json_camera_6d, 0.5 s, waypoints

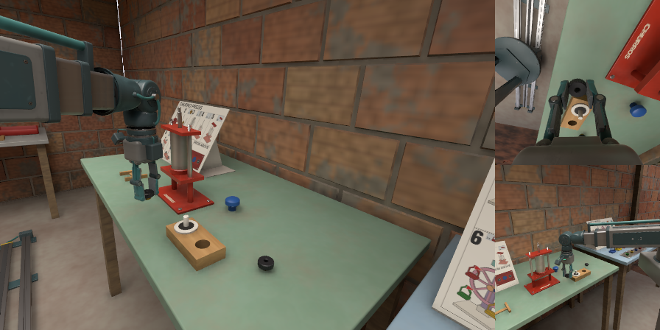R -249 65 610, -5 95 31, 46 -25 85, 30. Base. Camera 353, 5 -95 -30
{"arm": {"position": [-0.249, 0.065, 0.610], "rotation": [-0.884, -0.185, 0.429, 0.464, -0.250, 0.850], "gripper": 0.030}, "base": [0.000, 0.000, 0.000]}

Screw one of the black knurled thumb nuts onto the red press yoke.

{"arm": {"position": [-0.287, -0.061, 0.666], "rotation": [-0.979, 0.010, -0.203, -0.196, -0.304, 0.932], "gripper": 0.000}, "base": [0.000, 0.000, 0.000]}
